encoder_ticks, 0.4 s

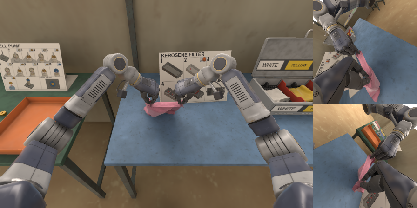R joints 30 66 -51 73 80 -88 -63, 571 -116 169, 21 0 -98, -1 100 0, 0, tips 14 39 125, 16 52 126, 7 45 63, -10 43 56, -22 42 51. L joints 19 69 -55 70 78 -82 -54, 572 25 169, 18 0 -98, 0 100 0, 0, tips 14 -38 125, 16 -53 126, 6 -45 63, -10 -43 56, -22 -41 51. Torso joints 553. Base. Head 0 45. Camera 116 0 616, 70 0 -71, 0 -100 0
2388,2795,1467,2877,2955,1048,1326,0,14,39,125,16,52,126,7,45,63,-10,43,56,-22,42,51,2264,2829,1427,2841,2941,1120,1435,0,14,-38,125,16,-53,126,6,-45,63,-10,-43,56,-22,-41,51,553,0,0,2048,2047,2561

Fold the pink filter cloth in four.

2435,2726,1447,2966,2934,1038,1351,0,17,66,113,22,26,113,7,45,63,-10,43,56,-21,42,51,2297,2766,1403,2932,2910,1124,1477,0,18,-65,114,21,-26,113,6,-45,63,-10,-43,56,-21,-41,51,553,0,0,2048,2046,2561
